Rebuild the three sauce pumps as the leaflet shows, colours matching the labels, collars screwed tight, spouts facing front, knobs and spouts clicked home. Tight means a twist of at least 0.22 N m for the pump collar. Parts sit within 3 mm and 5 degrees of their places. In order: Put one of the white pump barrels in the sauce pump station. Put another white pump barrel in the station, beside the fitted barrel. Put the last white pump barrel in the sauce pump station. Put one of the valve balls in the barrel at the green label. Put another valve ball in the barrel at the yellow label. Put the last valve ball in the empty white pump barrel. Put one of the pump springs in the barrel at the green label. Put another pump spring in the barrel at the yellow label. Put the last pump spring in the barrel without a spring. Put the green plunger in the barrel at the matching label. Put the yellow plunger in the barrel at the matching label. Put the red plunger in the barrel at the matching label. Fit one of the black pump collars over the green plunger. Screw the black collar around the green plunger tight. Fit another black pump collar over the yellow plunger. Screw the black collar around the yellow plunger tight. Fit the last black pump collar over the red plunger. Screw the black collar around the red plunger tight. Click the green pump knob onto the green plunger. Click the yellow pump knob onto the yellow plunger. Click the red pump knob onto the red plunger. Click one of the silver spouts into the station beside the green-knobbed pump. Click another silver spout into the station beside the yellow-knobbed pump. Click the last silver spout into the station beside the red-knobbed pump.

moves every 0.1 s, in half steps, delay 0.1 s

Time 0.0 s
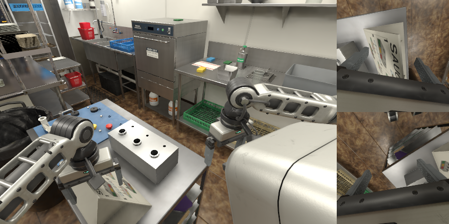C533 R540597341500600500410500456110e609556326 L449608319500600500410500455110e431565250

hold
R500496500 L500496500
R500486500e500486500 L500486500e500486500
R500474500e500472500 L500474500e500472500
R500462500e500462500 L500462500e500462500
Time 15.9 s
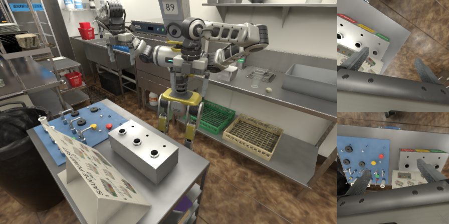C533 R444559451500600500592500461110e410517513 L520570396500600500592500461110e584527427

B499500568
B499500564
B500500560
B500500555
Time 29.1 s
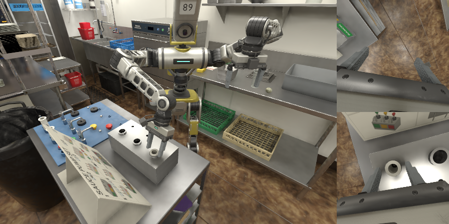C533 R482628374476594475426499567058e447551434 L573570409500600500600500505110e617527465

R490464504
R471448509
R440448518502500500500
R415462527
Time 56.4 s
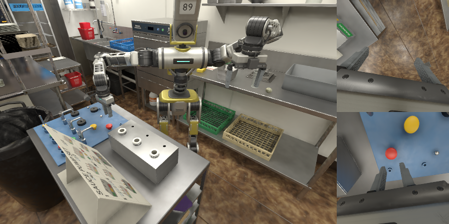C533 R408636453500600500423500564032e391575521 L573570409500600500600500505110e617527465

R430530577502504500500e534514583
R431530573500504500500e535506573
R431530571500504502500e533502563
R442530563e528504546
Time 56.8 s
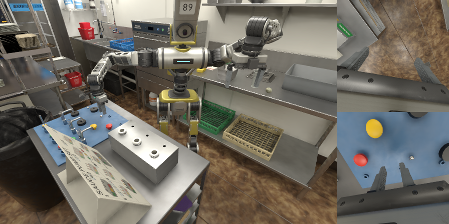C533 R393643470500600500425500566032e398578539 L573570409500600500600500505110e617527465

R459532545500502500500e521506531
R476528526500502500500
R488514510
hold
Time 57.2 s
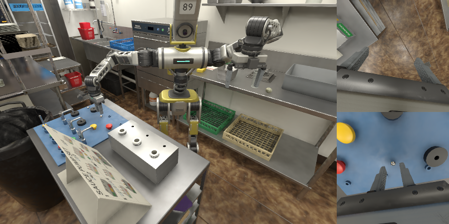C533 R385649478500600500426500567032e402579547 L573570409500600500600500505110e617526465

hold
hold
hold
R504516499
R504534501
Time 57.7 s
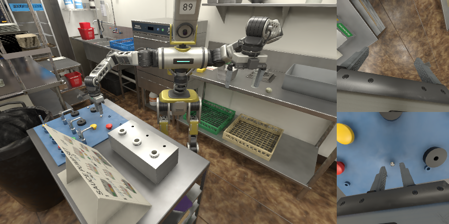C533 R385649478500600500426500567032e402579547 L573570409500600500600500505110e617527465

R502538500
R500532500
R500518500e500508498
R502506500
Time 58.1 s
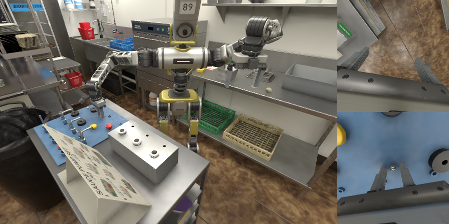C533 R386656478500600500426500567032e401579545 L573570409500600500600500505110e617527465

hold
hold
R498500500500500500468
hold
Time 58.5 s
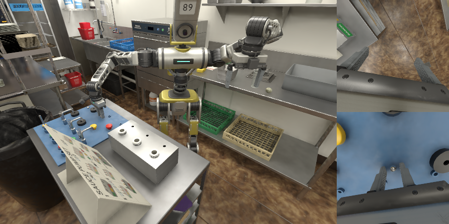C533 R386657478500600500426500567032e402580545 L573570409500600500600500505110e617527465

R500500500
hold
R502496500
R505480493
R513464484
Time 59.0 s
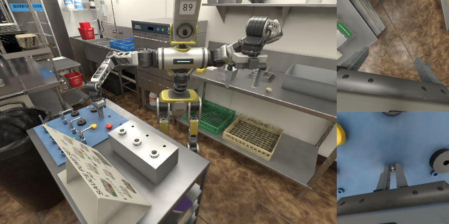C533 R386656478500600500426500567014e402580545 L573570409500600500600500505110e617527465

R532454464
R550452445e480502465
R559458431e471502446
R564462424e466498429
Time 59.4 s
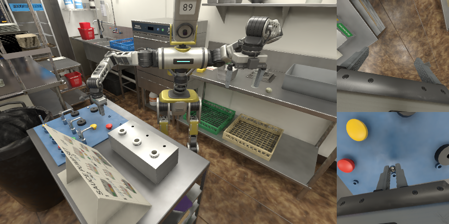C533 R392647471500600500426500567014e399579542 L573570409500600500600500505110e617527465

R568466424
R568466424
R568466424
R568464424
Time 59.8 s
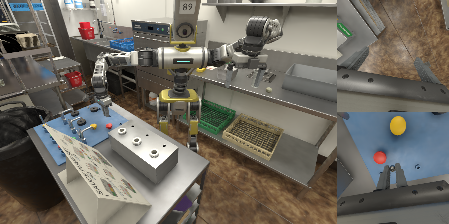C533 R406640455499600500426499567014e392577525 L573570409500600500600500505110e617527465

R568464424
R566466424
R566466422
R568466422
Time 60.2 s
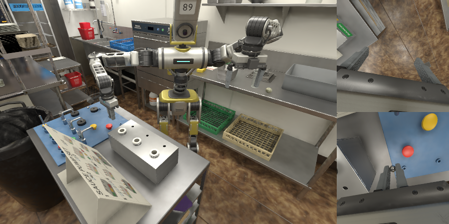C533 R421632438499600501426499567014e389570502 L573570409500600500600500505110e617527465

R568466424
R568468424e532460399
R570472423e539460404
R570476421e547464407
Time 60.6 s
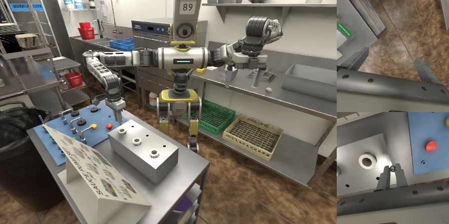C533 R435625422499600501426499567014e393562479 L573570409500600500600500505110e617527465

R570478421e554470412
R570478421e561474417
R570478421
R566484424
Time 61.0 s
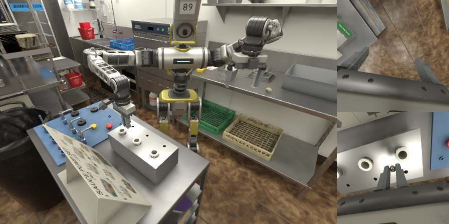C533 R450620405499600501426499567014e405555460 L573570409500600500600500505110e617527465

R549512443
R529542467
R512556486
R503548495
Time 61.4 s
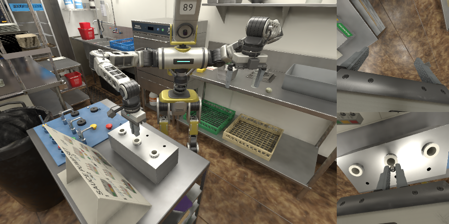C533 R461622393499600501426499567014e417556448 L573570409500600500600500505110e617527465

R500526498
R500508500500500498500
hold
hold
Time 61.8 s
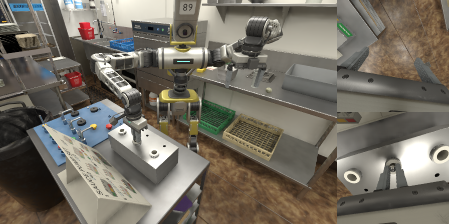C533 R462629392500600500426500567014e417559447 L573570409500600500600500505110e617527465

R498500500500500500518
hold
hold
hold
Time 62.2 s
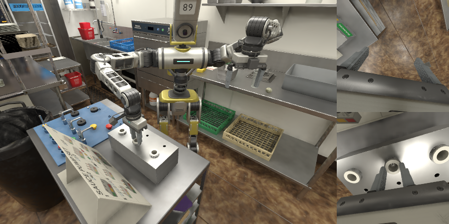C533 R462629392500600500426500567032e417559447 L573570409500600500600500505110e617527465

R495490507
R485474517500502500500
R465468534502506498500
R445478556504510497500
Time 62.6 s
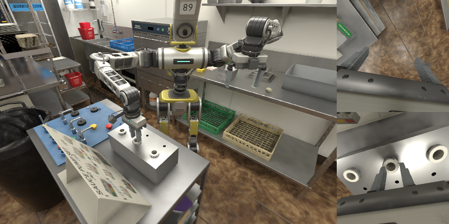C533 R460626394500600500426500568032e415558449 L573570409500600500600500505110e617527465

R431492573504512497500
R426502577503514495500
R424506578505514495500e440514587
R424508578506514497500e447516592
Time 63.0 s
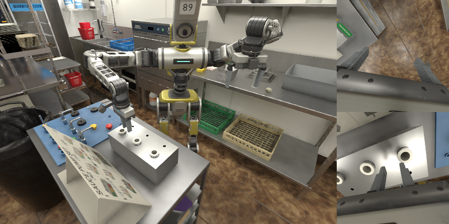C533 R447624408503600502433501574032e402559463 L573570409500600500600500505110e617527465

R426510577506514497500
R426514579505514495500
R426516577503514495500
R424516578504512497500
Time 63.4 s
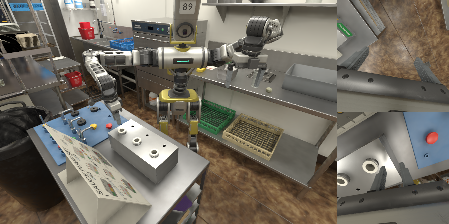C533 R431626424507600505441500581032e392564484 L573570409500600500600500505110e617527465

R426516577504512497500
R426518577505514495500
R426520575505514495500e506540594
R426520575503514495500e513540591
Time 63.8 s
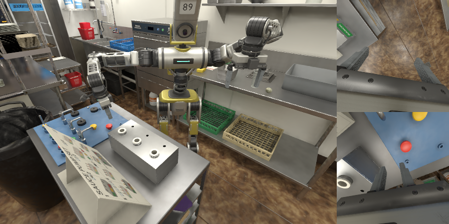C533 R415629441511599506449500586032e389572507 L573570409500600500600500505110e617527465

R428520577503514495500e519534588
R426518577504514497500e522522581
R426518575504514497500e524520571
R426518575503514495500e524516561
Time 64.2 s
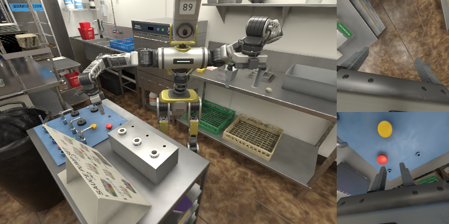C533 R399633457515599507458500591032e392579526 L573570409500600500600500505110e617527465

R426520575503512495500e525514555
R426520577503512495500
R428518575501514496500
R426518575501514496500
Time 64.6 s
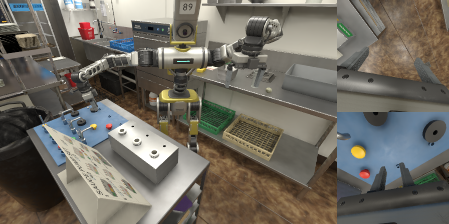C533 R383637474519598507467500594032e398582538 L573570409500600500600500505110e617526465

R426520575501514496500e512504520
R426520575501514496500e506506509
R427518573501512496500e503500504
R429520573503512495500e497496494
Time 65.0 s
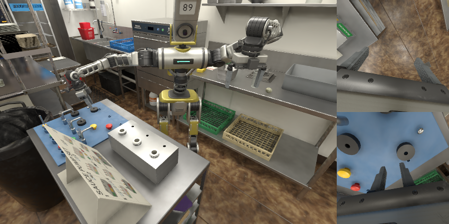C533 R367642490524597505477501597032e400582542 L573570409500600500600500505110e617527465

R440524563504512497500e494500489
R455528546502508498500e493506485
R474524525500504500500
R488512510
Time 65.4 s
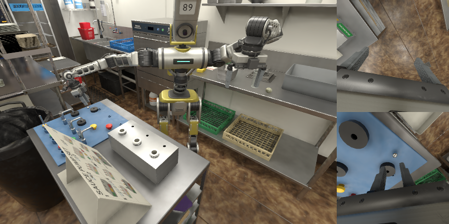C533 R354647503528596504485500599032e399582540 L573570409500600500600500505110e617527465

hold
hold
hold
R502518500
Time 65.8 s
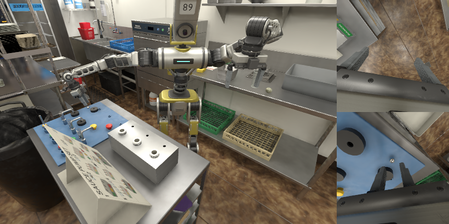C533 R353648505527596504486500599032e399583539 L573570409500600500600500505110e617527465

R502536500
R502542500
R500534500
R500520500
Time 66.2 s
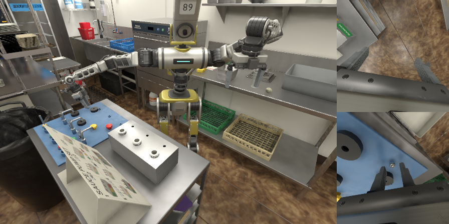C533 R353654505527596504486500599032e399585539 L573570409500600500600500505110e617527465

hold
hold
hold
R500500500500500500468
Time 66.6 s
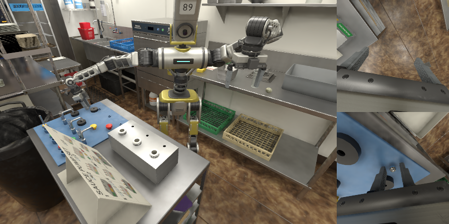C533 R353657505527596504486500599032e398585538 L573570409500600500600500505110e617527465

hold
hold
hold
R500488500
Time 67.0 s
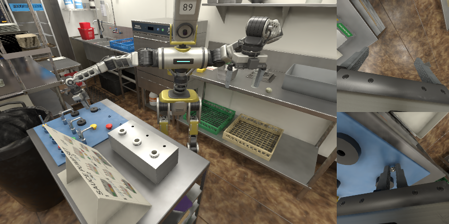C533 R353657505527596504486500599014e399585538 L573570409500600500600500505110e617527465

R502466498e501492508
R509442490e505484515
R521426478500496502500e508480521
R538428461501492504500
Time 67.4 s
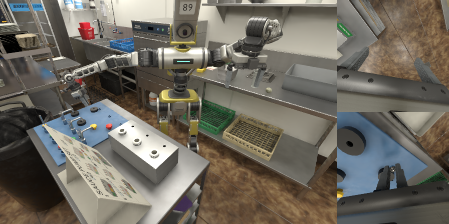C533 R354648503527596504486500599014e399583540 L573570409500600500600500505110e617527465

R555446442499490504500
R567464428499490504500e499476506
R572474421499488504500
R576478420499488504500
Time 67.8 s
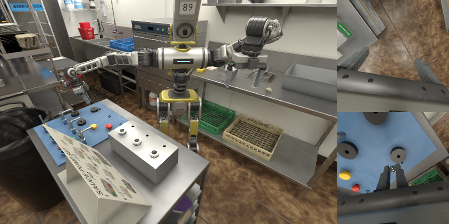C533 R366637490522597506478499598014e400579543 L573570409500600500600500505110e617527465

R573480419497488505500
R572480421497488505500e485500472
R572480421497488505500e482502465
R574480421497488507500e478496453
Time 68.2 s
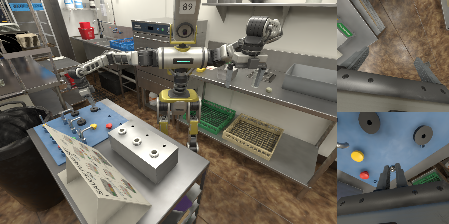C533 R382632473517598506469500595014e397577539 L573570409500600500600500505110e617527465

R574480421499488506500e474488444
R572480421497486505500e475486435
R572480421497486505500e477490425
R571480419497488505500
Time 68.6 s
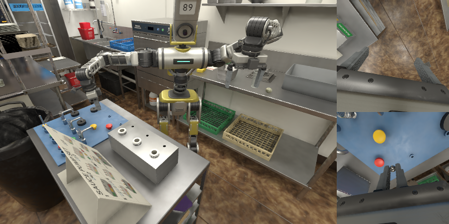C533 R398628456512599506460500592014e392575527 L573570409500600500600500505110e617527465

R571480419497488505500
R574480421497488505500
R574478421495488505500
R574480421495488505500
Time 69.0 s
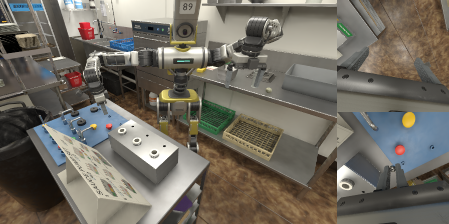C533 R413624439507600505452499588014e389571508 L573570409500600500600500505110e617526465

R572480421497488505500
R572480421497488505500
R574482421495486505500
R569498426495488505500
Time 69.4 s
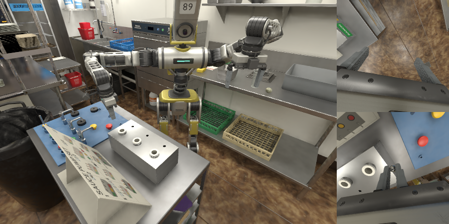C533 R429620422503600503444500583014e391565486 L573570409500600500600500505110e617526465

R560524433497490505500
R543542452496492503500
R520548476
R505536493
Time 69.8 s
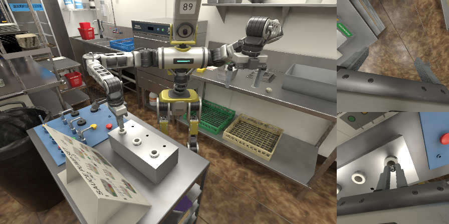C533 R440625410500600501439500579014e398563469 L573570409500600500600500505110e617526465

R500516500
hold
hold
R498500500
hold
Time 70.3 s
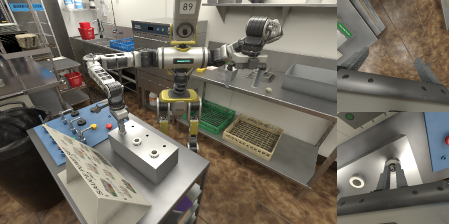C533 R441628410500600500439500579014e398564468 L573570409500600500600500505110e617526465

hold
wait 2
R498500500500500500528
hold
R500500500
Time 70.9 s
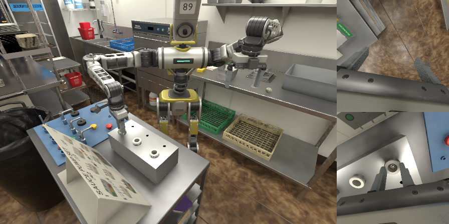C533 R440629410500600500439500579042e398565468 L573570409500600500600500505110e617526465

hold
R494492501
R481476505500498500500
R457472511500496500500
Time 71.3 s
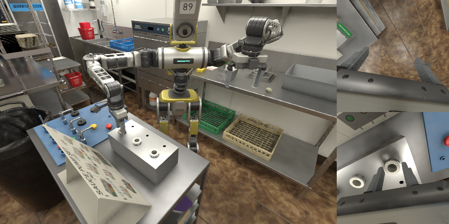C533 R439627410500600500438500579042e398564468 L573570409500600500600500505110e617526465

R430484520500494500500
R413498523500494500500
R405506526500494502500
R403512527500492502500
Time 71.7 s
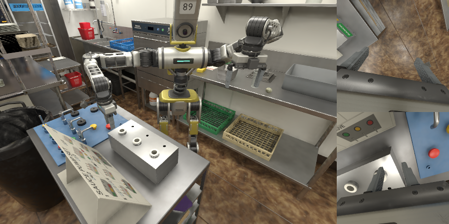C533 R424625414500600500435500576042e394565478 L573570409500600500600500505110e617526465

R403512527500492500500
R403512527500494500500
R403514527500494502500
R403514527500492502500
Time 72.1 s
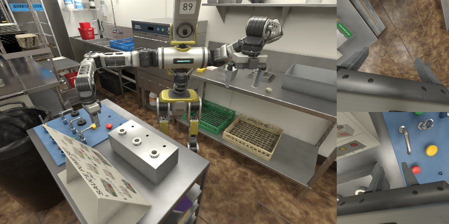C533 R403627420500600500431500573042e390567489 L573570409500600500600500505110e617526465

R403514527500492500500
R405518526500492500500
R409528524500494500500
R428542520500494502500
